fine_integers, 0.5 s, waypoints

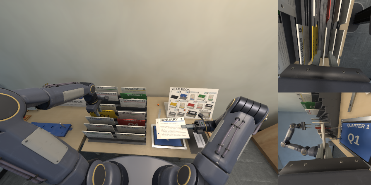R 366 -291 959, 1 98 -21, 8 -21 -97, 5. L 401 303 1040, -2 0 -100, -100 0 2, 26. Base. Camera 54 4 1595, 71 4 -70, 5 -100 0
36570,-29117,95859,-17806,-664,-686,462,40051,30282,104041,22096,-22146,-149,2562,0,0,0

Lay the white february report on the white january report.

36751,-29134,93245,-17916,8,-13,0,39981,32131,100306,22173,-22233,3,2562,-1,-5,1
